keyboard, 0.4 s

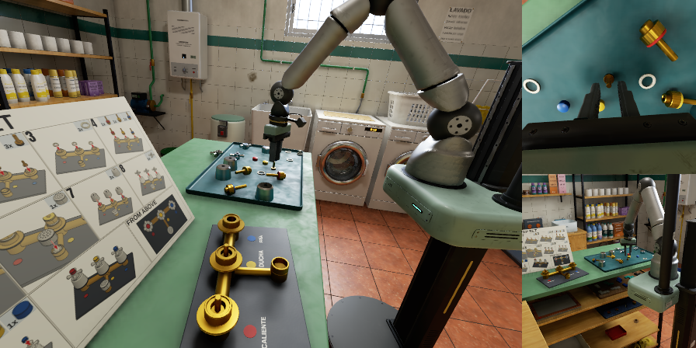R 74 288 843, 0 100 0, -55 0 -83, 25. Base. Camera 1210, 3 39 92, 100 -8 0

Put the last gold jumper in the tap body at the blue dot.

> f13
